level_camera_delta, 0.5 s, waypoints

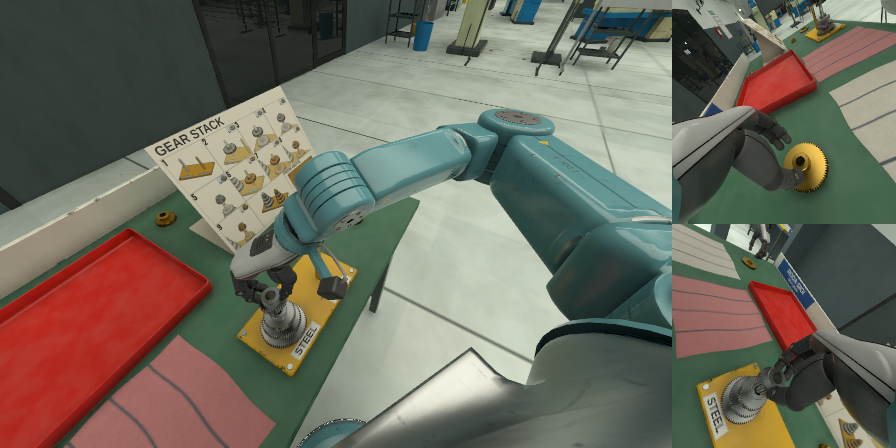R -106 366 188, 1 100 -1, -100 1 3, 22, tips 15 27 124, 25 66 125, 6 62 124. L -672 453 -188, 17 98 -5, -28 0 -96, 41, tips 15 -19 124, 24 -75 126, 6 -75 125. Base. Camera 522, 0 73 68, 100 0 0

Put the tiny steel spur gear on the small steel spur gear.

R501498503500500500485t505533487i496478491m500490496 L500500500500500500501t500500500i500500500m500500500 B500500500
